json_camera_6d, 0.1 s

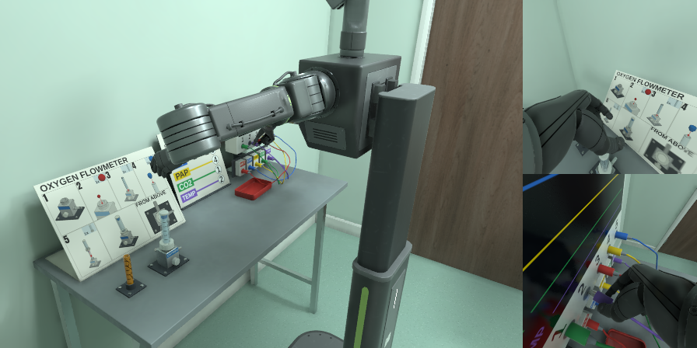R -22 -136 1729, -64 70 31, 52 9 85, 5, tips 15 27 104, 13 51 105, 6 38 53, -8 36 47, -19 35 43. L -275 -14 1087, -31 47 83, 88 -18 43, 21, tips 13 -16 104, 13 -63 106, 5 -36 62, -8 -34 55, -18 -33 50. Base. Camera 736, 1 -92 -40
{"right": {"position": [-0.022, -0.136, 1.729], "rotation": [-0.570, -0.704, 0.424, 0.516, 0.095, 0.851], "gripper": 0.005, "thumb": [0.015, 0.027, 0.104], "index": [0.013, 0.051, 0.105], "middle": [0.006, 0.038, 0.053], "ring": [-0.008, 0.036, 0.047], "little": [-0.019, 0.035, 0.043]}, "left": {"position": [-0.275, -0.014, 1.087], "rotation": [-0.354, -0.862, 0.364, 0.884, -0.180, 0.432], "gripper": 0.021, "thumb": [0.013, -0.016, 0.104], "index": [0.013, -0.063, 0.106], "middle": [0.005, -0.036, 0.062], "ring": [-0.008, -0.034, 0.055], "little": [-0.018, -0.033, 0.050]}, "base": [0.000, 0.000, 0.000]}

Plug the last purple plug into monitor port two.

{"right": {"position": [-0.019, -0.136, 1.727], "rotation": [-0.570, -0.705, 0.423, 0.515, 0.095, 0.852], "gripper": 0.000, "thumb": [0.015, 0.033, 0.102], "index": [0.014, 0.044, 0.103], "middle": [0.006, 0.038, 0.052], "ring": [-0.009, 0.036, 0.047], "little": [-0.018, 0.034, 0.043]}, "left": {"position": [-0.275, -0.015, 1.087], "rotation": [-0.353, -0.862, 0.363, 0.883, -0.180, 0.433], "gripper": 0.021, "thumb": [0.013, -0.016, 0.104], "index": [0.013, -0.063, 0.105], "middle": [0.005, -0.037, 0.062], "ring": [-0.008, -0.034, 0.055], "little": [-0.018, -0.033, 0.050]}, "base": [0.000, 0.000, 0.000]}
